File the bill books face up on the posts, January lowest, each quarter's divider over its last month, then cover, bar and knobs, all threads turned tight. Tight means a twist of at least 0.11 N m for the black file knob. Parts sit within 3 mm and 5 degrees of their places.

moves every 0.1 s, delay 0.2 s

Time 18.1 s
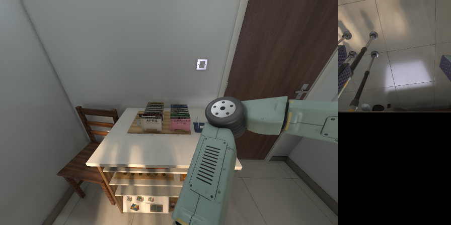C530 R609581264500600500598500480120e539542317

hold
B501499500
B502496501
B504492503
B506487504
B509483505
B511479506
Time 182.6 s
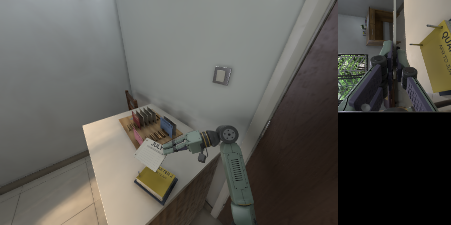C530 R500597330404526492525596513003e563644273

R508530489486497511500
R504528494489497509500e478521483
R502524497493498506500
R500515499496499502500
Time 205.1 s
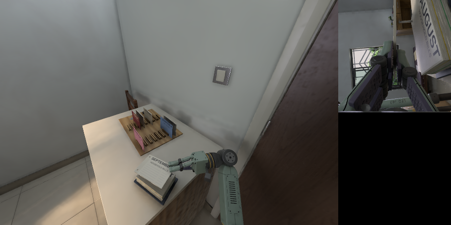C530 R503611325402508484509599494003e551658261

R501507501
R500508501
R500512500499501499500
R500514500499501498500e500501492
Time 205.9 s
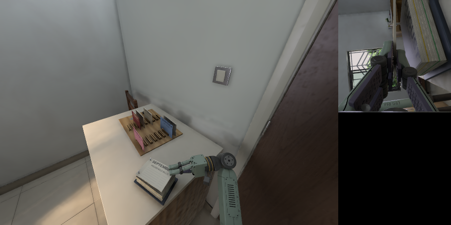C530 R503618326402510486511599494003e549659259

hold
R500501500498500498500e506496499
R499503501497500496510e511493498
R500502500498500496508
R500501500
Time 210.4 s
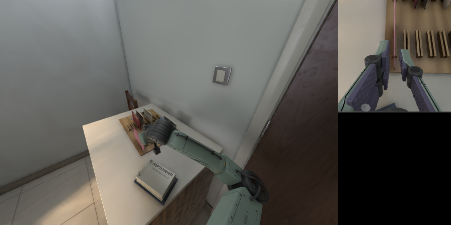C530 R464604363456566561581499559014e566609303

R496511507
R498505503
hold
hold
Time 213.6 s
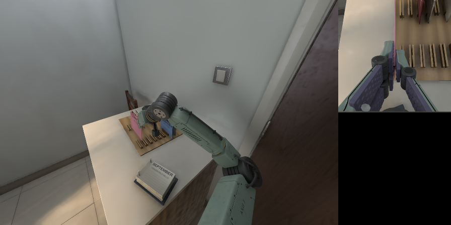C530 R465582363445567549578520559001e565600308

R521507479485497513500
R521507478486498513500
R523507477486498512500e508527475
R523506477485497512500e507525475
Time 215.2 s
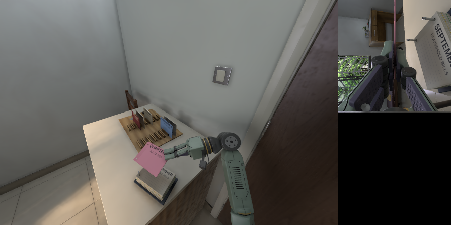C530 R500599329404526495525596513001e559649268

R504525496489498508500
R501523498492498506500
R500514499
hold
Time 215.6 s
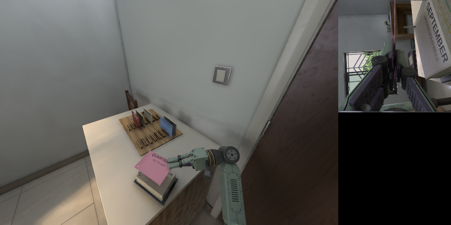C530 R503609326401510488510599496001e549658262

hold
hold
hold
hold
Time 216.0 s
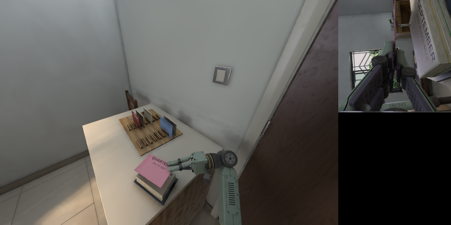C530 R503612326401508487509599495001e549659261

R500499501
hold
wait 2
R501502498
R502505497499499500500
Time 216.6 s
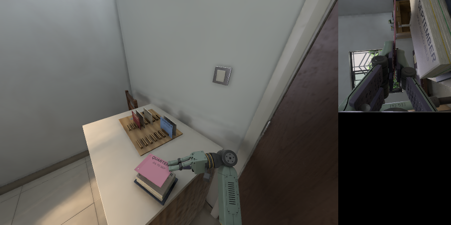C530 R503611326401508487509599495001e549659262

R502507498
R501509499
R500512500e500501493
R500514501499500499500e506499491
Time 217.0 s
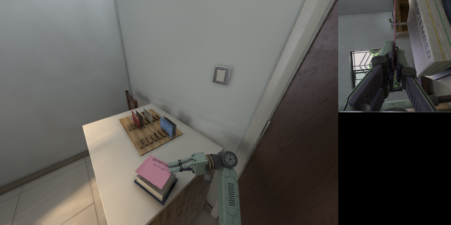C530 R503615325401508486509599494001e547660261

R500510500e506498494
R500504500500500499500
hold
hold
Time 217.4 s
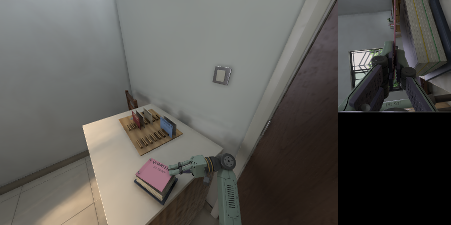C530 R503618325401509486510599493001e549659258

R500500500498500497500
R499500500497500495510e511493499
R499500500498500496508
hold
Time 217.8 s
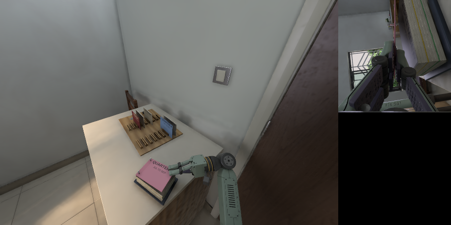C530 R503618325402512486514599491002e551658258

hold
R501500501
R508499501
R516497502
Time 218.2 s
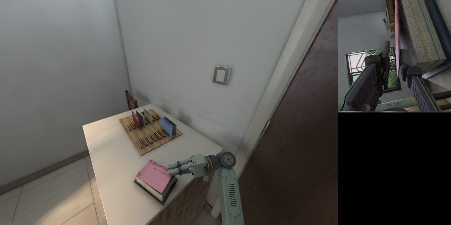C530 R503618326402513486515598491014e552657258

R525495503e518487499
R529493504e528480496
R524490505504501497500e527478498
R515489506508501494500e521481503
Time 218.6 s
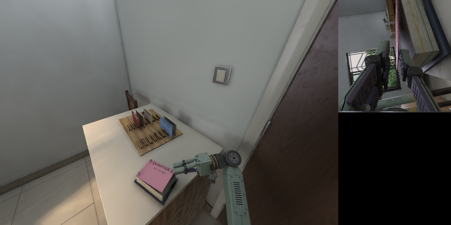C530 R512616327402513486515598491014e559652258

R506491509511501491500
R502495513513502489500
R500495519515502488500
R500493524516502488500
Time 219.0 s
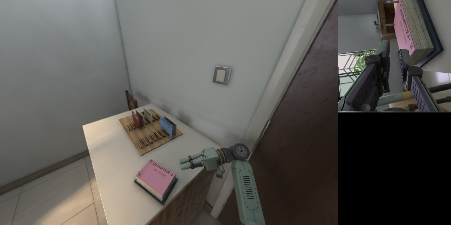C530 R516612331405529491528596507014e567645261

R500492528515502488500
R500491531515502488500
R501489535515503488500e512475521
R501489537515503488500e510474521
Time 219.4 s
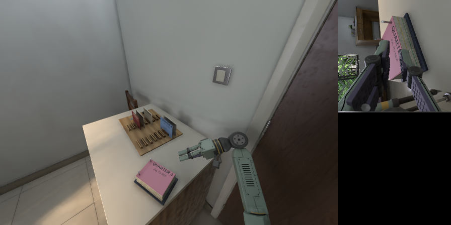C530 R516609344411546502545585526014e572636269

R500489539515502488500e508474522
R500488541516502488500e505475523
R500488541516503488500e504476522
R501488541516503488500e502477521
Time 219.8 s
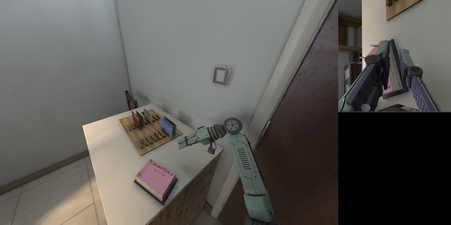C530 R516605358419558513557571540014e575625279

R500489540515503488500e501478519
R500490539515503489500e499481517
R500491537515502488500
R501492535515502488500e495490515
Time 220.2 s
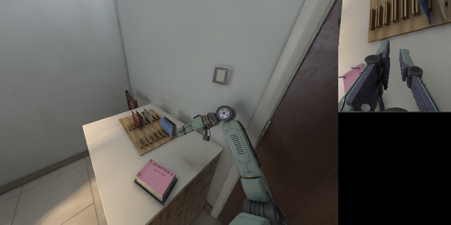C530 R516599376432566531570547553014e576615287

R500493531516503488500e494494513
R500495528516503488500e496496508
R500496523516503488500e499497503
R500499519515502488500
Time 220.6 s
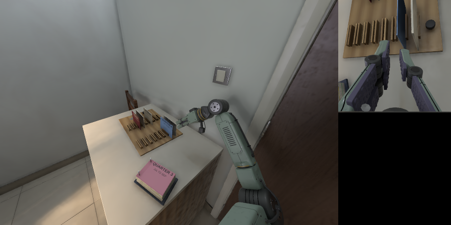C530 R516597388443569546577525558014e574611293

R498504514513502490500
R497508510510502493500
R497506506506501496500
hold
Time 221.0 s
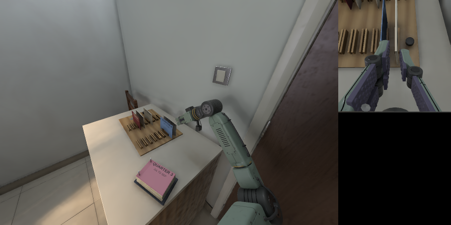C530 R515598395455566560581501559014e573612293

R500500500
hold
hold
hold
R495511506
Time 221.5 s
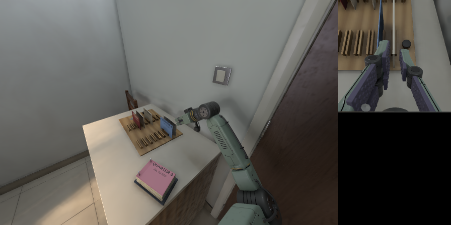C530 R515598395456566561581500559014e573613292

R491521512500499500500
R488526515
R490524514
R492518510
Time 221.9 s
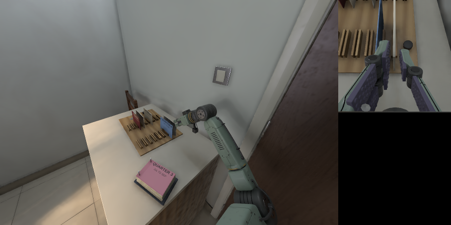C530 R512606399455566560580500560014e570616294

R496512506e498503501
R498506503
hold
hold
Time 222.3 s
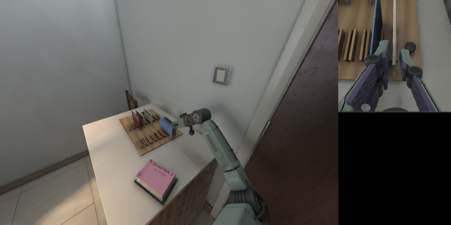C530 R510611402455566561580500559014e569618295

R500500499500500500486
hold
hold
hold
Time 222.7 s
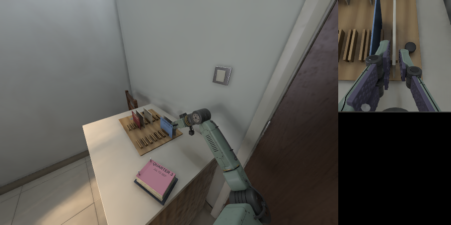C530 R510611402455566561580500559006e569619295

hold
hold
hold
hold
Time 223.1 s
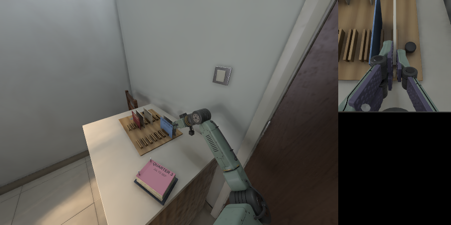C530 R510611402455566561580500559003e569619295

R500498501
R500492501
R500483500
R501471499
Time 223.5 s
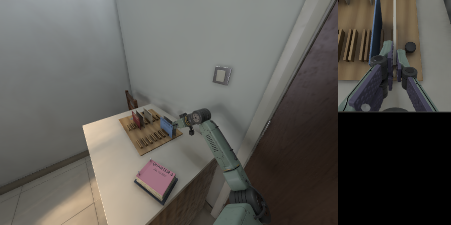C530 R510610402455566560580500559003e569618295

R500462500
R500456500e503469512
R500455500e503467511
R500454500e501468511
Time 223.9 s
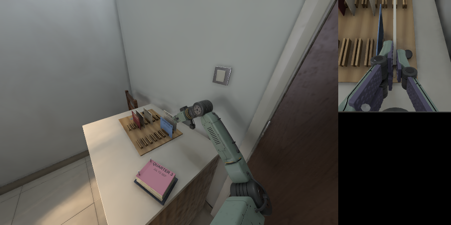C530 R510595402455566560580500559003e570608299

R499458500e499471511
R500472500
R500489500
hold
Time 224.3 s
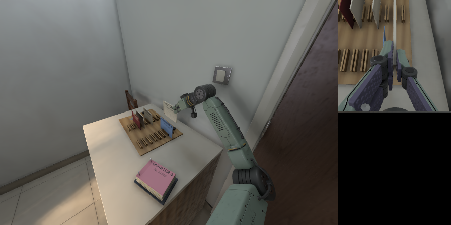C530 R510578402455566560580500559003e570596304

hold
R500500500
hold
R500499498497500503500
R500498495491499508500
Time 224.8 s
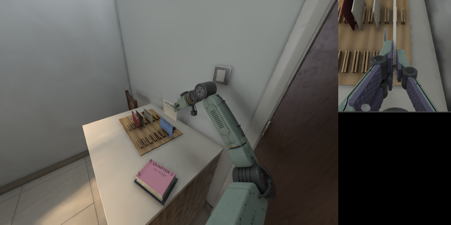C530 R510578402455566561580500559003e570596304

R499497489487497511500
R498497483486497512500
R497499476486497512500
R497500470485497513500
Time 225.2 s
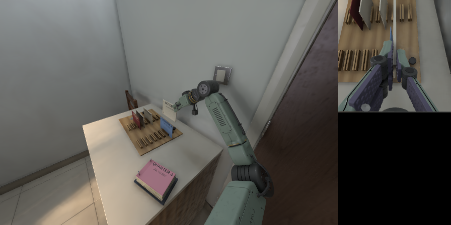C530 R510577398445568549578520560003e569596305

R497503466485498512500e506511490
R497504462485498512500
R496506458485497512500
R496508456485497513500
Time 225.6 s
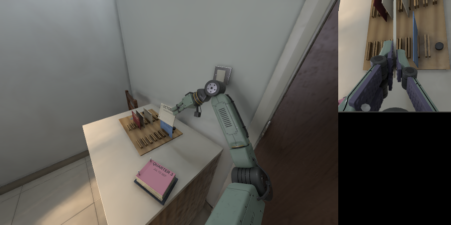C530 R508578384432565533570545555003e571601301

R496509454485497513500e505526482
R496511452485497513500
R495513451485496513500
R495514452485496513500
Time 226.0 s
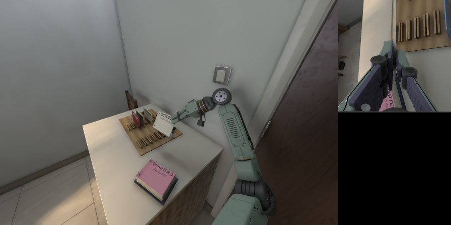C530 R507581367421558519560565547003e573612294

R496516454485497512500e497536474
R496517455485497512500e495536471
R496519457485497512500
R497521460484496513500
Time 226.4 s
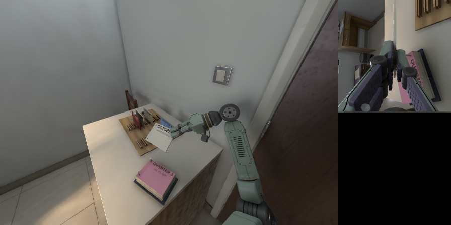C530 R505587348411546506545583534003e571628283

R497524465485496513500
R497526469485497513500
R497527475485497512500
R498528481485497512500
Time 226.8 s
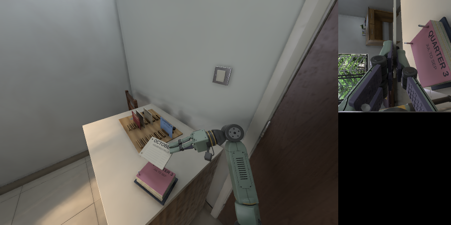C530 R504596332404528494527595516003e563645271

R499527488487497510500
R499526493490498507500
R499519498495499504500e487511491
Re496504495
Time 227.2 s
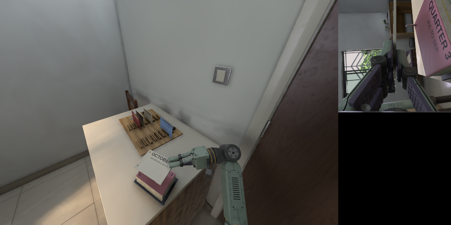C530 R503609325401509486510599496003e550658262

R500502500
hold
hold
R502503501
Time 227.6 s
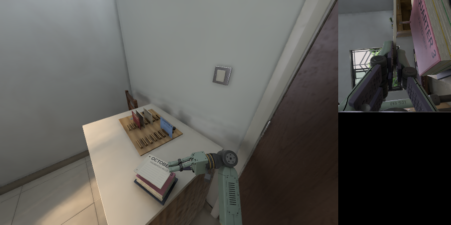C530 R503611325401508486509599495003e549659261

R502505502499500500500
R502507502
R500508500
R500512500500500499500e499501494
